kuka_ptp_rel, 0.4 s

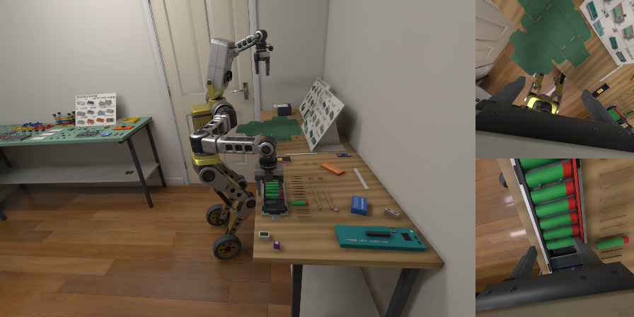R joints 91 129 -89 96 -90 91 -102, 110 -639 43, 0 0 -100, 94 -35 0, 72. L joints 157 14 -119 70 -28 108 -119, 357 81 408, 0 0 -100, 21 -98 0, 110. Torso joints 311. Base. Camera -164 -1367 612, 18 87 -46, 96 -25 -9

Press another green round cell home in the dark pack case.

R: PTP_REL {A1 -0.18, A2 0.01, A3 0.71, A4 0.13, A5 0.14, A6 0.53, A7 0.12}
R: GRIP(72.8)
L: PTP_REL {A1 0.04, A2 0.12, A3 -0.01, A4 0.08, A5 -0.01, A6 0.00, A7 -0.02}
